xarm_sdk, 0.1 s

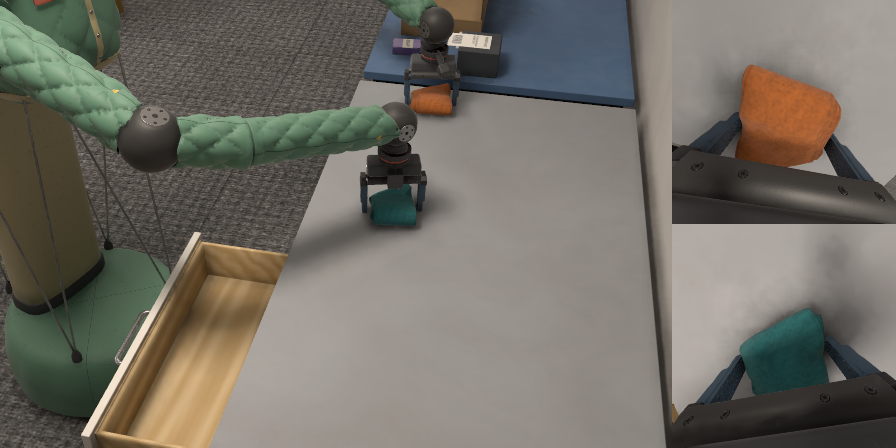R 860 184 792, 0 0 -100, 82 57 0, 108. L 726 623 792, 0 0 -100, -87 -49 0, 110. Base. Camera 1544 -1104 1919, -42 65 -63, 84 54 -1
right.set_servo_cartesian([860.4, 183.8, 792.0, 180.0, 0.1, 124.6])
right.set_gripper_position(838)
left.set_servo_cartesian([725.8, 622.8, 792.0, -180.0, 0.2, -60.4])
left.set_gripper_position(846)
base.move(0.0, 0.0, 0.0)

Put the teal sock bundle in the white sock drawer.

right.set_servo_cartesian([860.0, 183.9, 790.4, 179.8, -0.1, 124.2])
right.set_gripper_position(530)
left.set_servo_cartesian([725.4, 623.1, 790.3, -180.1, 0.2, -60.1])
left.set_gripper_position(537)
